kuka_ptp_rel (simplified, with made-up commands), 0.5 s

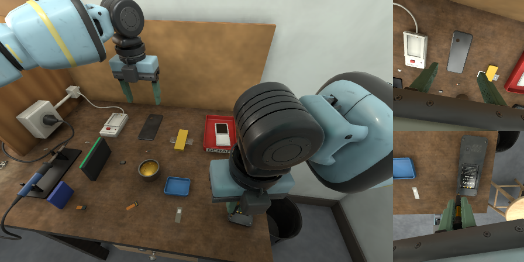R joints 123 22 -79 124 93 -99 -91, 375 -46 80, 0 1 -100, 20 -98 -1, 12. L joints 135 30 -93 69 98 -95 39, 641 226 117, 0 0 -100, 1 -100 0, 76. Torso joints 269. Base. Head 8 45. Camera 235 11 412, 70 10 -71, 14 -99 0

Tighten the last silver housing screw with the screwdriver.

R: PTP_REL {A1 1.70, A2 0.15, A3 -1.69, A4 -0.05, A5 0.92, A6 1.53, A7 57.53}
R: GRIP(0.0)
